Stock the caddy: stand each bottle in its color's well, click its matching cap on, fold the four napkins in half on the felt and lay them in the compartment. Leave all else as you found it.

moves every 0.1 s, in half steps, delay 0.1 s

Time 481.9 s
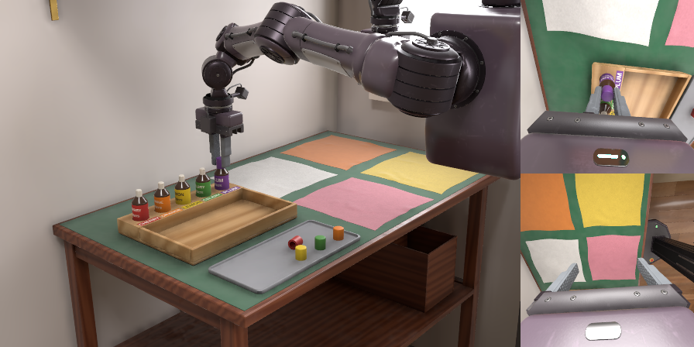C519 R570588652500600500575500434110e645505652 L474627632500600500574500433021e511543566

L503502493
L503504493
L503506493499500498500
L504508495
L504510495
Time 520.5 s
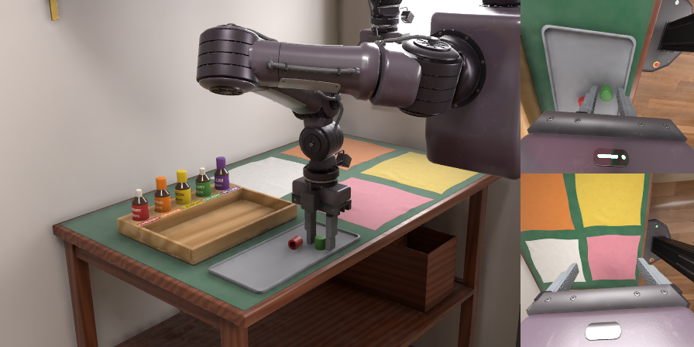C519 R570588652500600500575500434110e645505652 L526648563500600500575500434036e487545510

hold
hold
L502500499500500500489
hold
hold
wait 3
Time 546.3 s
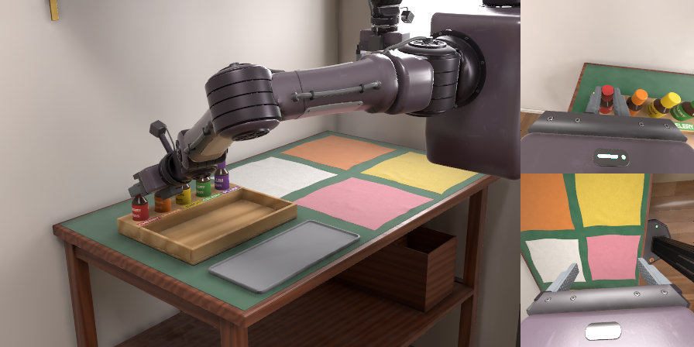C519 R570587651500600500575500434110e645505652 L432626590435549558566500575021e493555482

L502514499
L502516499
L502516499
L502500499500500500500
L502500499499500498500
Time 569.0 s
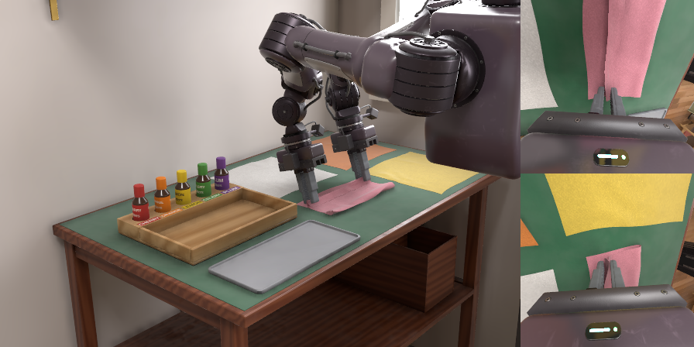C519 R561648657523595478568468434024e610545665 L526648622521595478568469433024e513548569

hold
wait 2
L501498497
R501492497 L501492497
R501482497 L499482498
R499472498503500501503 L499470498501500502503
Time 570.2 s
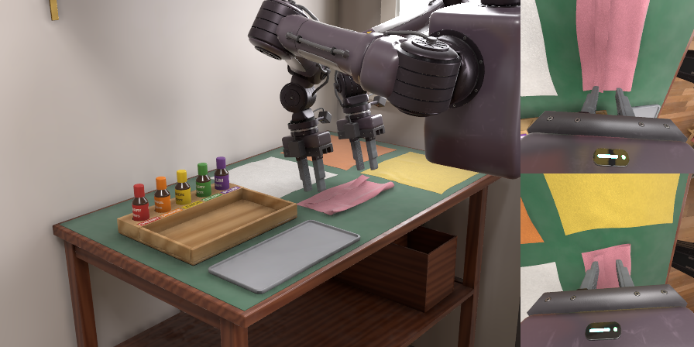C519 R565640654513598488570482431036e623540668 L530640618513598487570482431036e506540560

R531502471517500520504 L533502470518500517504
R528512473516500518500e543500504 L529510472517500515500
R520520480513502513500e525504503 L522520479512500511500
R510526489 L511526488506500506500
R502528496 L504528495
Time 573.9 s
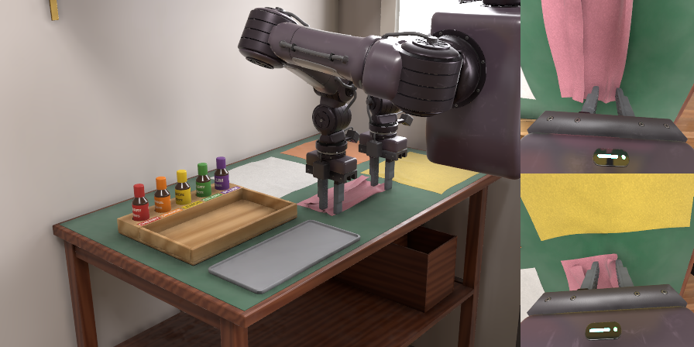C519 R571650649500600500571500429030e632544670 L536650613500600500571500430030e503544557

hold
hold
L501504494
R501502497500500500495 L501504494500500500495
hold
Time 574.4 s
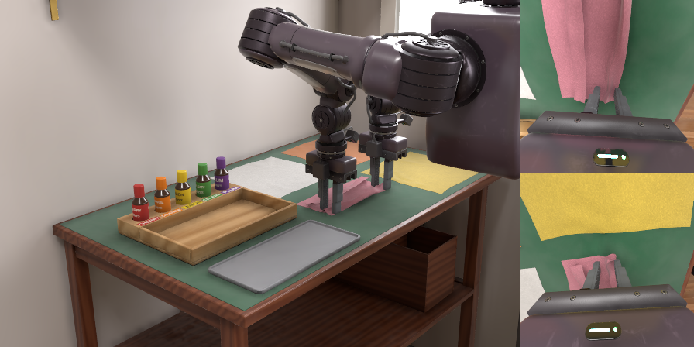C519 R571650649500600500571500429021e632544670 L536650613500600500571500430021e503544557

R503502498500500500497
hold
R501500497500500500497 L502506496499500498494
R501502497
R501502497500500500497 L502504496
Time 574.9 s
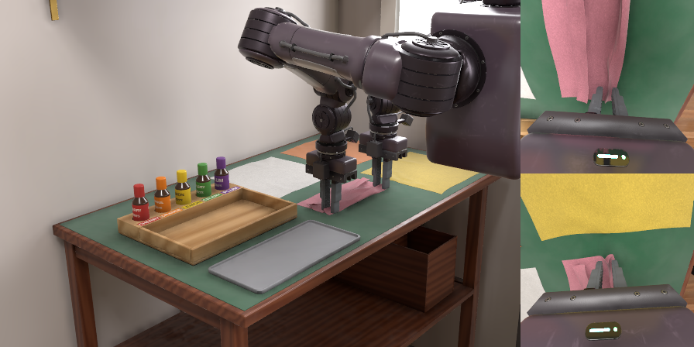C519 R571650649499600500571501429016e632544670 L536650613500600500571500430016e503544557

hold
R501502497500500500497 L502504496500500500494
hold
hold
hold
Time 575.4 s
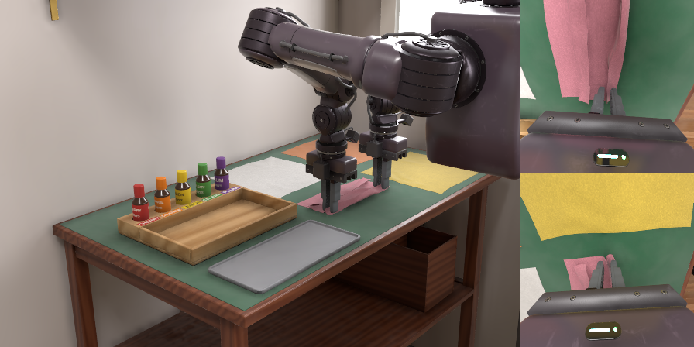C519 R571650649499600501571501429012e632544670 L536650613499600500571501430010e503544558

R502500499500500500496 L502506496501500497497
hold
R501502497
hold
R501502497499500498497
L501504494
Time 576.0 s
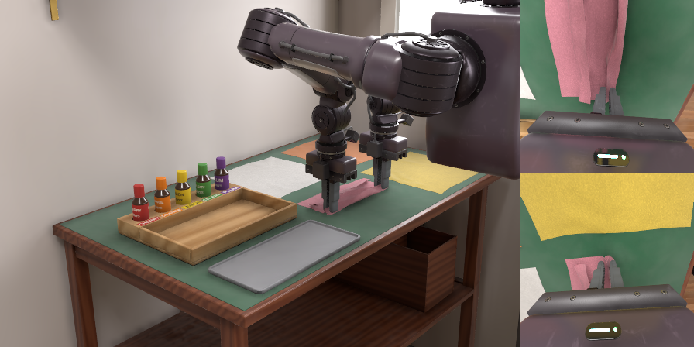C519 R571650649499600500571501429009e632544670 L536650613500600501571500430006e503544557

hold
L501506497
hold
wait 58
R502492499 L500496496
R502480499500498500500 L500484496
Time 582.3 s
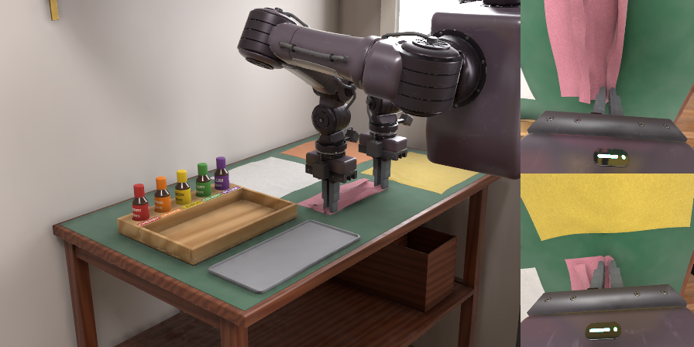C519 R571649649500600500571500429008e632544670 L536650613500600500571500430005e503544557

R499470498 L499470498500498500495
R496462498500500500495 L498462501
R492458503 L495458503
R489458509 L491458508
R487458513 L486458511498500501500
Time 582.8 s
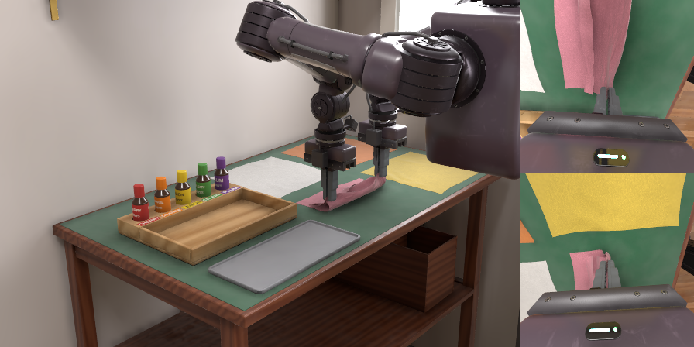C519 R570640650500600500571500430003e634539669 L535641614500600500572500430002e502539555

R486458511 L486460511
R486458511 L486458511
R486458511 L488458510
R486456511 L486458511e508474497
R487460509 L488460510
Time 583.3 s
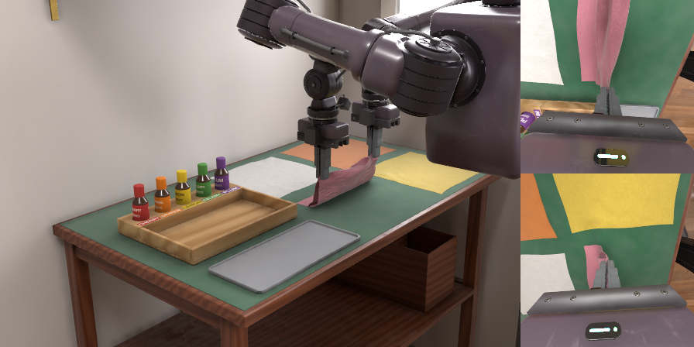C519 R566629655500600500571500430002e634535668 L531629618500600499572500430002e504532554

R488464508e488478493 L489464509
R491472508e487472491 L490472506
R493478504e490476492 L493480504
R496486500e491482494 L497486502e508486502
R497492499
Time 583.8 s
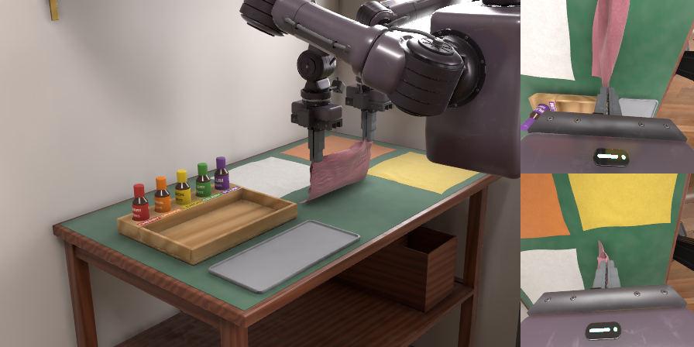C519 R563621657500600500571500430002e633529666 L528622621500600499572500430002e506528554

R502496499
hold
hold
L498498497
hold
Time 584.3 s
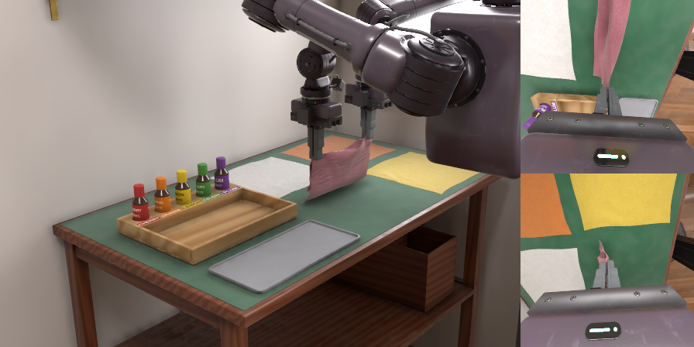C519 R563620657500600500571500430002e633528666 L528621621500600499572500430002e506527554

L501498497
hold
hold
hold
hold
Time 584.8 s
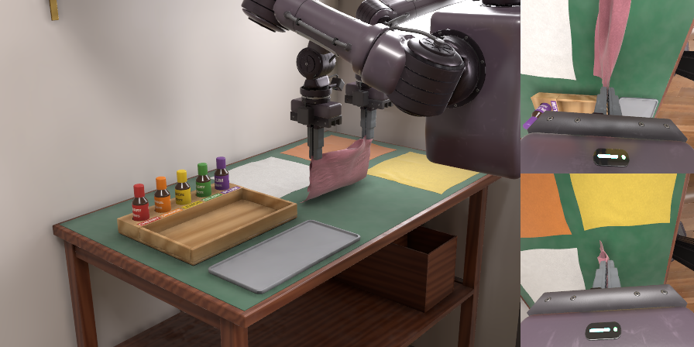C519 R563620657500600500571500430002e633528666 L528621621500600499572500430002e506527554

hold
hold
hold
hold
R506496491 L506496491
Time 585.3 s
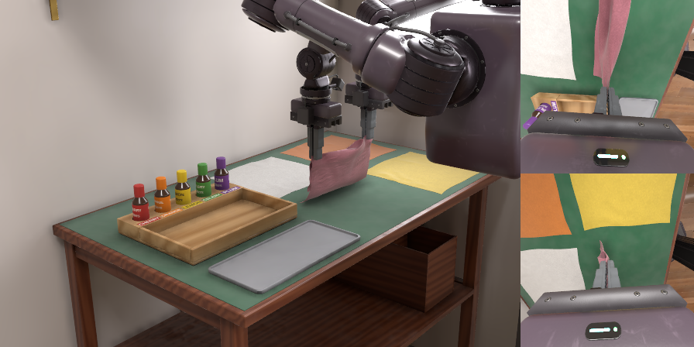C519 R563620657500600500571500430002e633528666 L528621621500600499572500430002e506527554

R514492484 L513492483
R520488480 L518486477
R523486476 L522484474
R527486471 L525484472502500499500
R528486470 L527484471e500482486
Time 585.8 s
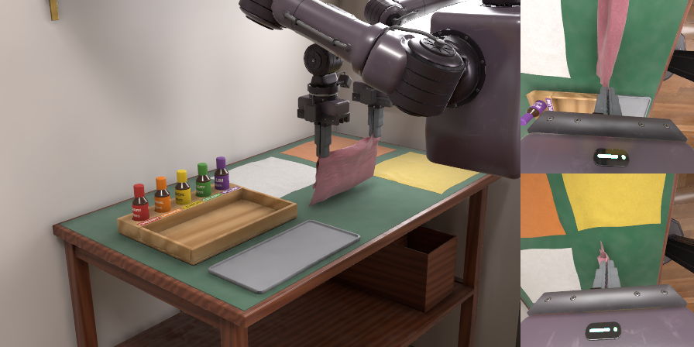C519 R568618652500600500571500430002e638528666 L533618615500600500572500430002e504525551

R529486472e517484494 L527486468e510468486
R530488469e514476489 L529488467
R532490468 L531490466
R530494469 L529494467
R530494469 L530496469
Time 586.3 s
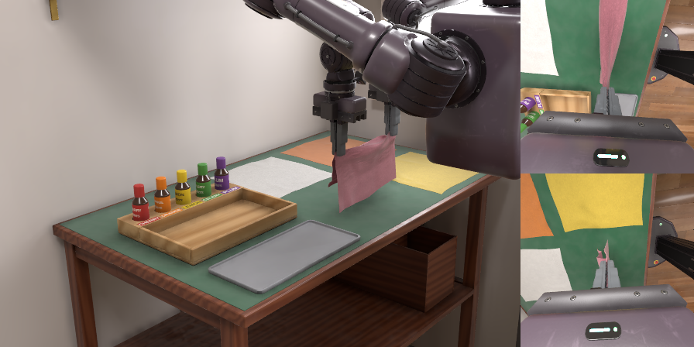C519 R577615644499600500571500430002e645525665 L542615607500600500572500430002e504521547

R528496470 L528496470
R522504474 L522502474
R513512483 L515510483
R499520498501500497500 L501522497499502498500
R487528513498500497500 L486530511
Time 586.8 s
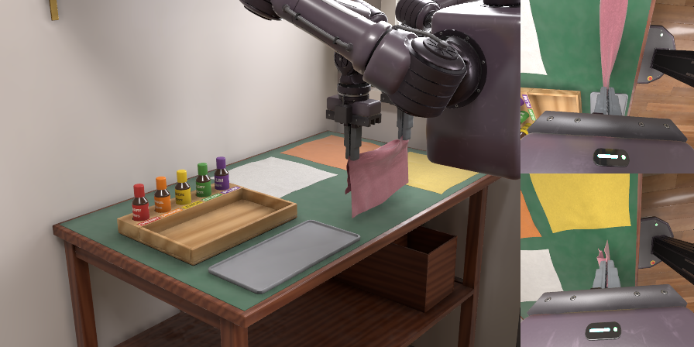C519 R581617640500600500571500430002e646527665 L546617602500600500571500430002e504522547

R480530517495500496500 L479532518498500497500
R480528517495500496500 L479528518494500494500e502514515
R482526516497498495500 L482526516494500494500
R482526516496500493500 L481526515494500494500
R479528516494500494500 L481528515494500494500
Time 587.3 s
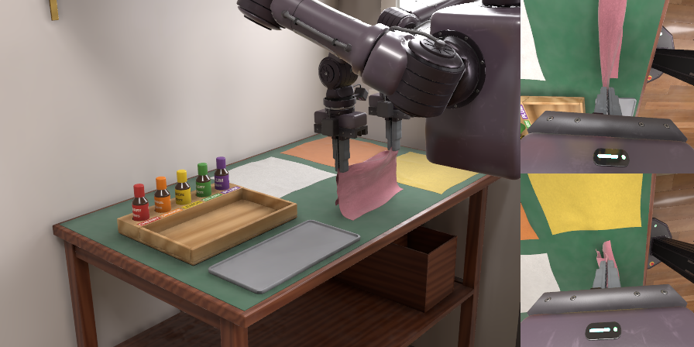C519 R576626645506600495571493430002e638529666 L541626608505600495571492430002e504527551

R480528517494500494500 L480528517496500493500
R481526519494500494500 L480528517496500493500
R480526517494500494500 L480528517494500494500e505528523
R479526516494500494500 L480528517494500494500e505530523
R480526517494500494500 L480526517494498494500
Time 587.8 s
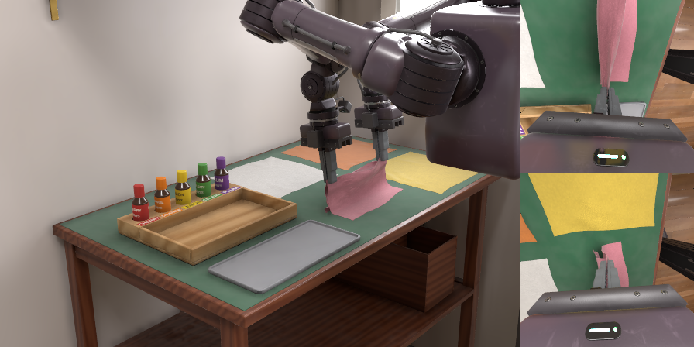C519 R570634651512599489571484431002e628533667 L535634614512599489570484430002e505534557

R480526517496500493500 L480526517494500494500
R480526517496500493500 L480526517497500495500
R480526517495500496500 L480526517497500495500
R480526517495500496500 L479526516494500494500
R480526517494500494500 L480524520494500494500
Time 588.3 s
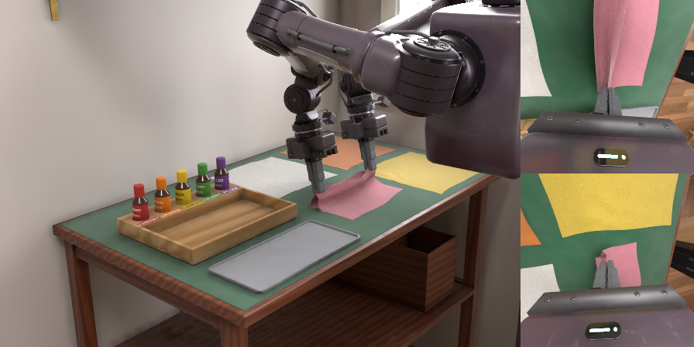C519 R564642656517597483569476432002e617537666 L529642619517597483569476432002e509540563

R480524517494500494500 L480524517494500494500
R484520515497500495500 L483522514497500495500
R486516511498500497500 L486518511498500497500
R490512506498500497500 L490512506498500497500
R495508503 L495508503
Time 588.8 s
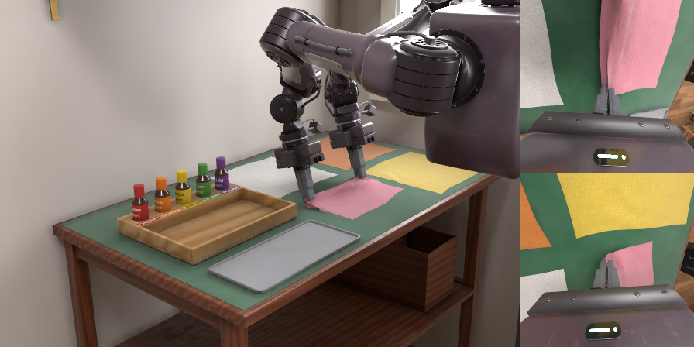C519 R559648661522595479568470433002e608541664 L525648624522595479568470433002e514546570

R498502501
hold
R501498497500500500500
hold
hold
R495498503 L495498503
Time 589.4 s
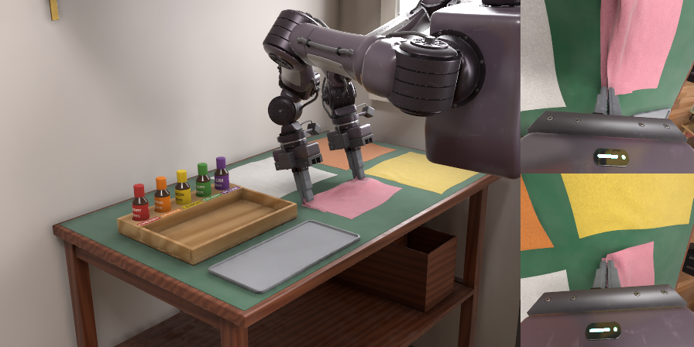C519 R559648661522595479568470433002e607542663 L524648624522595479568470433002e515547570

R489496509 L488496508
R486496511 L485496510
R486496511 L486498511
R489498509 L489498509
R491498508500500500512 L492498505500500500512
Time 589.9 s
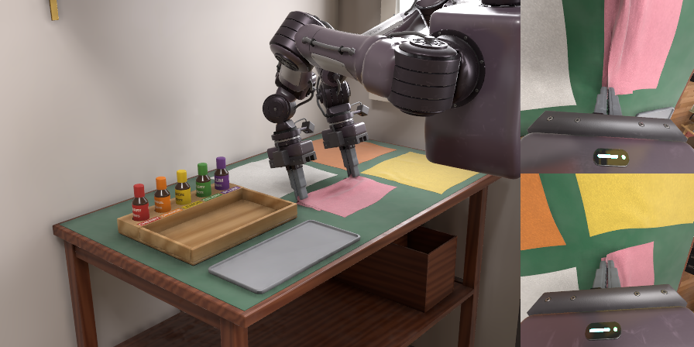C519 R555648665522595479568469433002e603543662 L521648628522595479568469433002e519548573

R493498504 L492498503
R495498503500500500524 L496498500500500500524
R497498502 L497498499
R498498501 L497498499
R499498498
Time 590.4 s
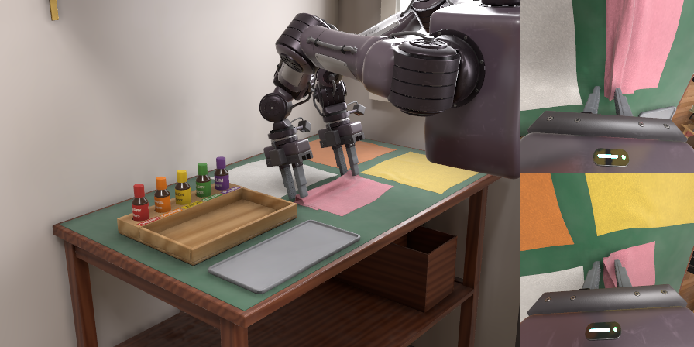C519 R554648667522595479568469434026e601543661 L519648630522595479568469433026e521549575

hold
L500498496
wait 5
L503500493
hold
R502498496
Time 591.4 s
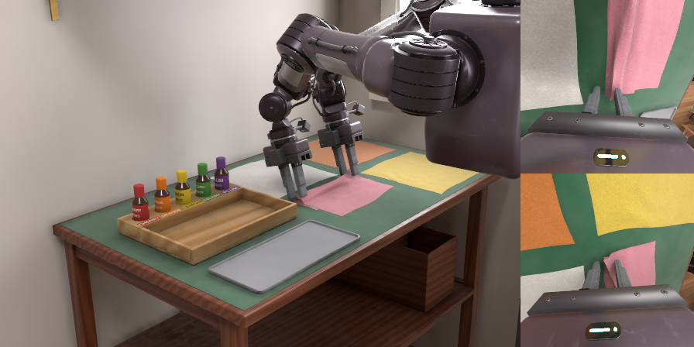C519 R554648667522595479568469434026e601543661 L519648630522595479568469433026e521549575

L501498494
hold
R501496497 L501496494
R501486497 L501486494
R501476497 L501474494500500500503
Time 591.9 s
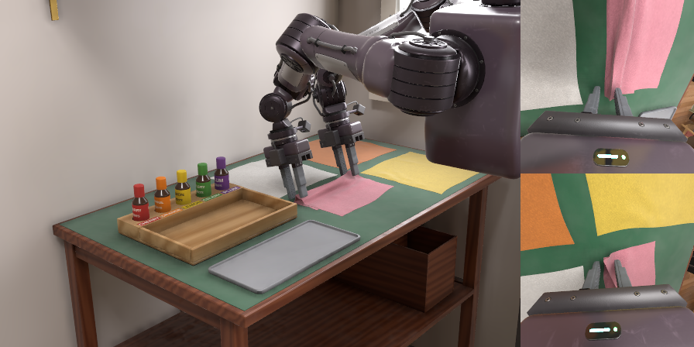C519 R554647666522595479568469434026e602542661 L519647629522595479568469433026e521548575

R502466496 L503464493
R506462494501500502504 L507462488501500502504
R516470485506500506500 L519472478504498507500
R529482475510500508506 L534486469509500511500
R533490470512500511500 L540494465512500511500
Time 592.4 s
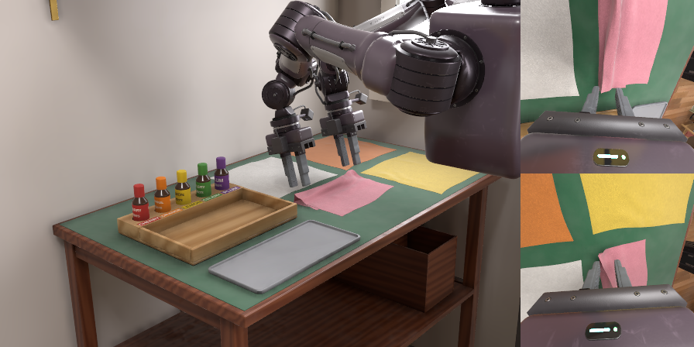C519 R556640665519596481569473433032e610537664 L522639627519596481569473433030e513541568

R534498469512500511500 L541498467512500511504e469484466
R534500469512500511500 L542500469511500510500
R534500471510502512504 L542500469511500510500
R534500469510502512500 L539500468512500511500
R534502469512500511500 L539502468512500511504
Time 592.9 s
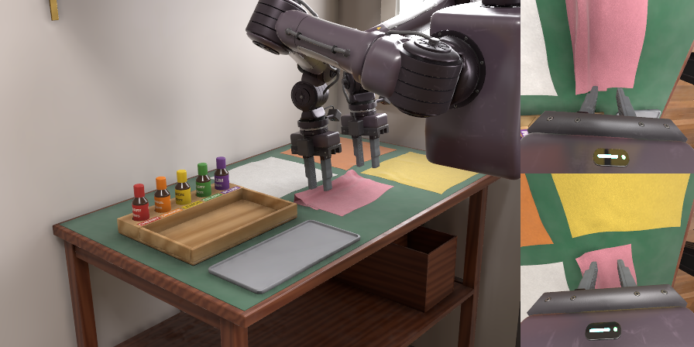C519 R566639657508599492571489430036e628535668 L533639618508599492571489430034e506537559

R529510472512500511500 L536508467509500511500
R524520475508500509500e529526508 L532516472508500509500
R515526486503500505500e512534507 L520528483
R504530495501500502500e496522505 L506532494501500502500
R499524498 L499526498
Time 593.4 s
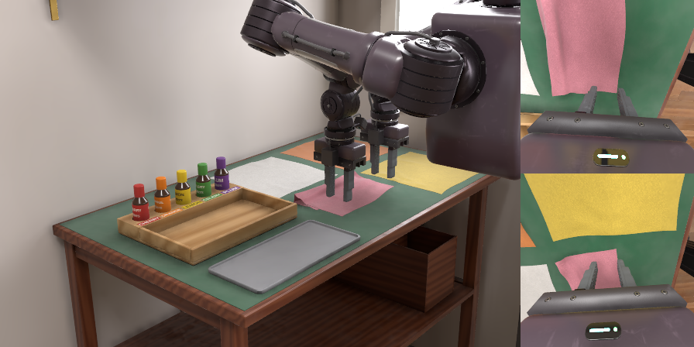C519 R572644651500600500571500430036e634541669 L541644612500600500572500430038e505540559

R501516497 L500518496
hold
L501500497
R501498497
hold
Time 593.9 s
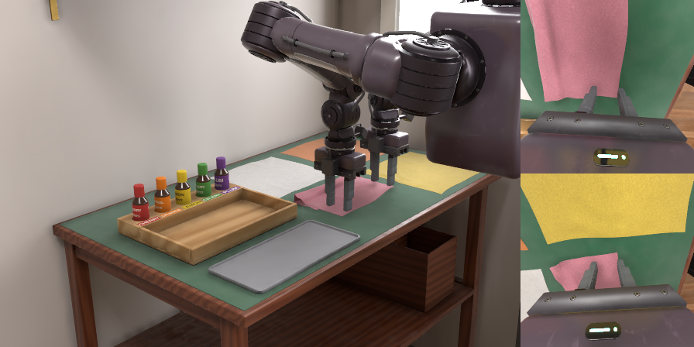C519 R572647651500600500571500430036e634542670 L541647612500600500572500430038e505541559

L501500497
hold
hold
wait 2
L500498500
hold
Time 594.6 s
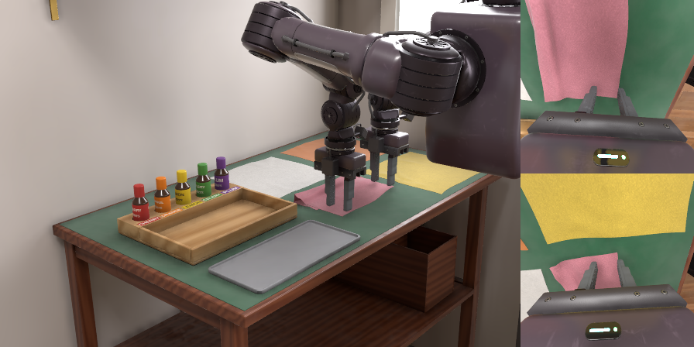C519 R572648651500600500571500430036e634542670 L541648612500600500572500430038e505541559

hold
hold
R501502497 L501504497
R501508497 L501512497
R501508497 L501514497
L499510498
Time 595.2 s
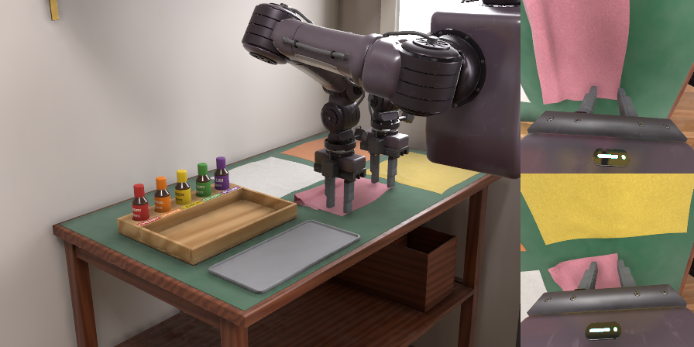C519 R572649651500600500571500430036e633542670 L541650613500600500571500430038e505543560

L499506498
hold
R499500498
R499502498
L499504498
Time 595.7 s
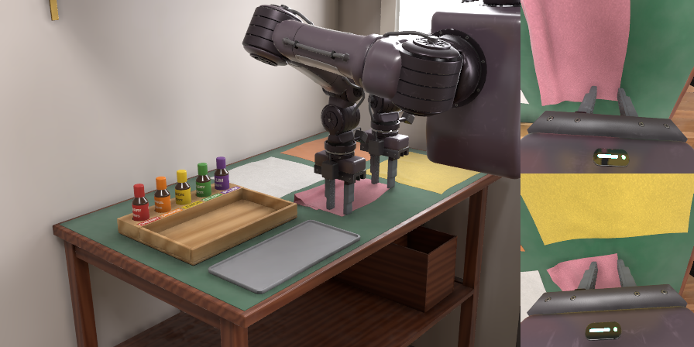C519 R572649651500600500571500430036e633542670 L541650613500600500571500430038e505543560

R500500500
R500500500500500500494 L499504498500500500492
hold
L499502498
hold
L499504498
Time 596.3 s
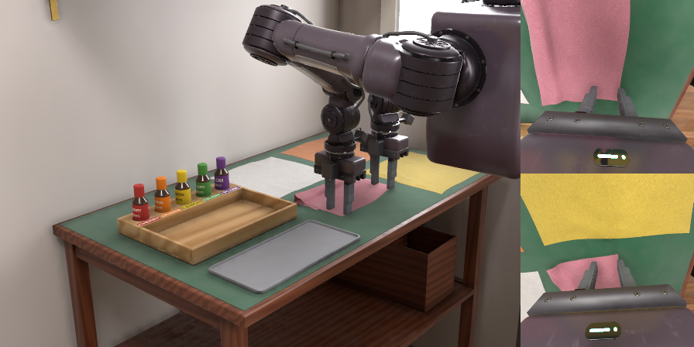C519 R572650651500600500571500430035e633543670 L541650613500600500571500430032e505543560

hold
R501500497
R501502497
R501502497502500499492 L501502497500500500491
L501504497
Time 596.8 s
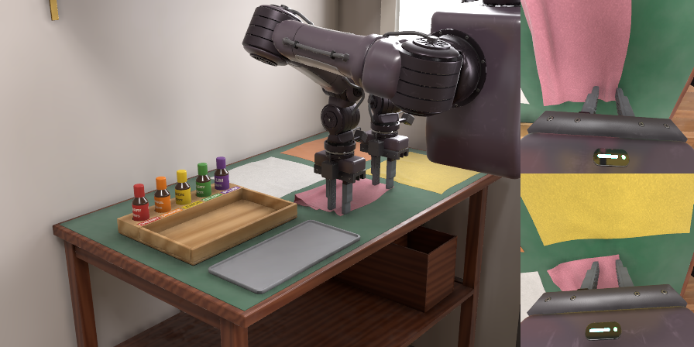C519 R572650651500600500571500430022e633543670 L541650613500600500571500430022e505543560

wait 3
R499504498
hold
R501502497
R501502497500500500490 L500504496500500500492
hold
hold
